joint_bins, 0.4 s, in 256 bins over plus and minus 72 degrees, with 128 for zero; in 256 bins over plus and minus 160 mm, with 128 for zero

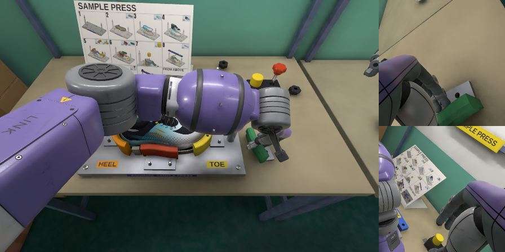R joints 121 111 -75 133 116 -49 -16, 371 -307 318, 28 19 -94, 77 54 34, 39, tips 15 20 124, 21 74 125, 4 74 125, -12 74 122. L joints 100 -6 -98 84 52 -60 27, 422 -216 38, 12 19 -97, -36 92 14, 34, tips 13 -8 125, 21 -57 125, 4 -57 125, -13 -60 122. Torso joints 423. Base. Head 0 54. Camera 162 0 494, 58 0 -81, 0 -100 0

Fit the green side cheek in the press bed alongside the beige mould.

128 128 128 128 128 128 128 104 128 128 128 128 128 128 128 128 128 128 128 128 128 128 128 128 128 128 128 4 129 115 129 128 136 125 128 135 124 129 136 125 128 128 128 128 128 128
